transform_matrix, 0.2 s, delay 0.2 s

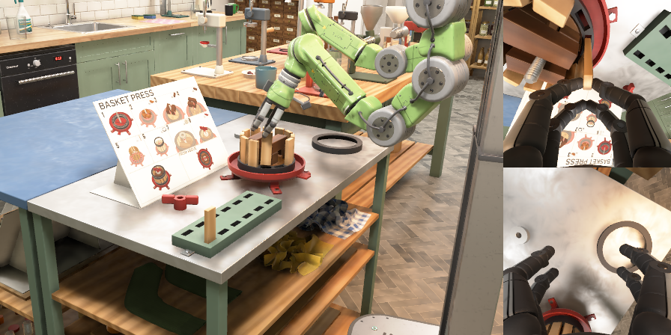R 479 -342 193, 5 -18 -98, -98 -21 -1, 89, tips 19 -52 147, 18 53 147, -18 53 147, -18 -52 147. L 512 99 173, 44 12 -89, -27 96 0, 6, tips 18 11 146, 18 -11 146, -18 -6 146, -18 4 147. Base. Camera 87 1549 630, 28 -89 -36, -95 -30 2
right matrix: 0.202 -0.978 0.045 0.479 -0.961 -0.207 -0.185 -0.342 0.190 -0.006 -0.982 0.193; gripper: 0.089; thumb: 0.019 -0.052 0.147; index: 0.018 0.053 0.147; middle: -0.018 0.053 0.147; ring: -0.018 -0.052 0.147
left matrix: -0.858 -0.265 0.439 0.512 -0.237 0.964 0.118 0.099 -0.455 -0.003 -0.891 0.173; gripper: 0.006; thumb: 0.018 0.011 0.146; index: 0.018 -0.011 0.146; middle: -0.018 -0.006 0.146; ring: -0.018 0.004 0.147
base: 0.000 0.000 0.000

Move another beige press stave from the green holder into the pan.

right thumb: 0.019 -0.053 0.147; ring: -0.018 -0.053 0.147
left matrix: -0.866 -0.282 0.413 0.513 -0.249 0.959 0.132 0.099 -0.434 0.011 -0.901 0.167; gripper: 0.000; thumb: 0.018 -0.005 0.139; index: 0.018 0.011 0.134; middle: -0.018 0.018 0.133; ring: -0.018 -0.021 0.132
